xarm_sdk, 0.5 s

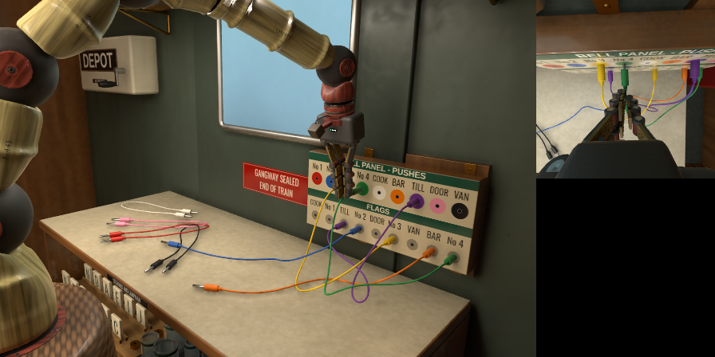R 718 33 224, 20 7 -98, 34 -94 0, 3. Base. Camera 156 -710 486, 43 87 -25, 90 -44 1
arm.set_servo_cartesian([717.8, 32.7, 223.9, 179.9, -12.0, 20.0])
arm.set_gripper_position(21)
base.move(0.0, 0.0, 0.0)

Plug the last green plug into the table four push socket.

arm.set_servo_cartesian([744.2, 41.8, 225.3, 179.8, -12.4, 19.9])
arm.set_gripper_position(0)
base.move(-0.2, -0.1, 0.0)
